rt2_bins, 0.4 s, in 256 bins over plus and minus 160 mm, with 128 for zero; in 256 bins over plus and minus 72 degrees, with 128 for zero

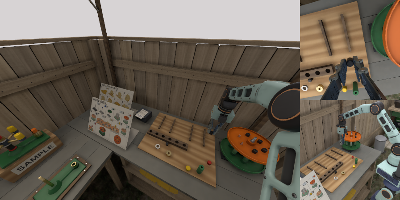R 577 144 185, 0 2 -100, 25 -97 -2, 20. Base. Camera -12 191 727, 64 52 -57, 63 -77 0

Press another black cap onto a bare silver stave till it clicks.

0 168 67 146 129 128 128 255 128 128 128
